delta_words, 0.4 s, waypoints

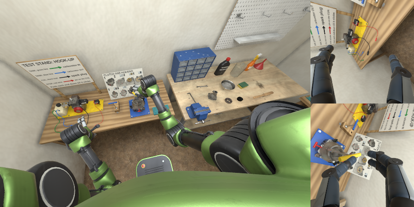R -159 639 500, -69 59 42, -50 -81 31, 26, tips 0 -22 146, 12 21 146, -12 21 146. L -458 686 236, -46 65 61, 39 76 -51, 126, tips 0 75 145, 12 -74 147, -12 -74 147. Base. Head -12 58. Camera 1834, 0 85 53, 100 0 0

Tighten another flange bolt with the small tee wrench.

R right 14 down 1 away 17 ccw 55t500500500i500499500m500499500 L right 0 B500500500
